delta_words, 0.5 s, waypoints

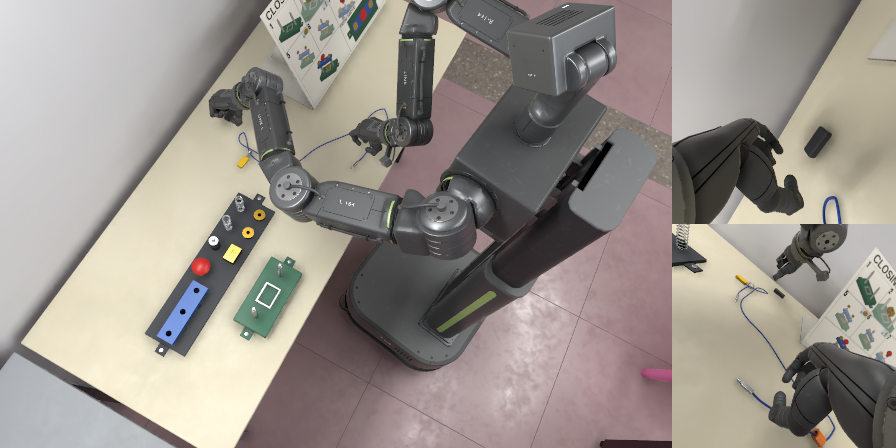R 167 1248 668, -2 100 -2, -78 0 63, 6, tips 14 26 91, 15 53 92, 5 37 62, -8 33 56, -18 33 50. L -180 1250 735, -15 95 -27, 85 -2 -52, 19, tips 14 -18 91, 14 -61 92, 5 -37 62, -8 -34 55, -17 -32 49. Base. Camera 1292, 7 94 35, 100 -8 0

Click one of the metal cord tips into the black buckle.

R right 3 down 3 tipaway 1 tipright 1 open 1t500500500i500500500m500500501r500500500l500500500 L down 4 away 17 tipnear 4 ccw 1 tipleft 3 open 1t500501500i500500500m500500500r500500500l500500500 B500500500
